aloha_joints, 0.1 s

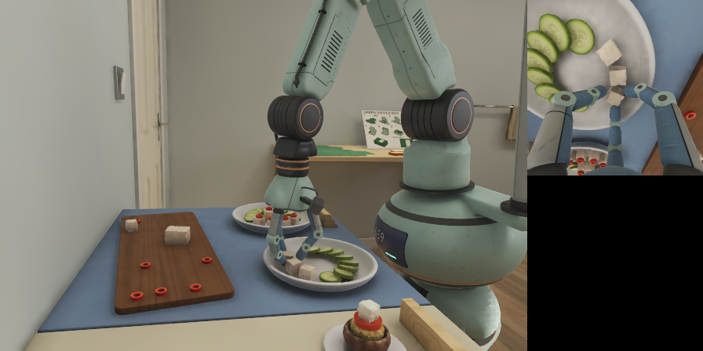R joints -22 26 123 -7 24 45, 362 156 33, 1 0 -100, 96 -29 1, 30, tips 0 -23 146, 21 11 146, -20 12 147. Torso joints 291. Base. Camera 525 780 309, -17 -96 -20, -98 17 3
[-0.391, 0.460, 2.147, -0.119, 0.424, 0.786, 0.21, 0.000, -0.023, 0.146, 0.021, 0.011, 0.146, -0.020, 0.012, 0.147, 0.291, 0.000, 0.000, 0.000]

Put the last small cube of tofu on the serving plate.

[-0.368, 0.420, 2.121, -0.098, 0.487, 0.741, 0.21, 0.000, -0.022, 0.146, 0.021, 0.011, 0.146, -0.020, 0.012, 0.147, 0.291, 0.000, 0.000, 0.000]
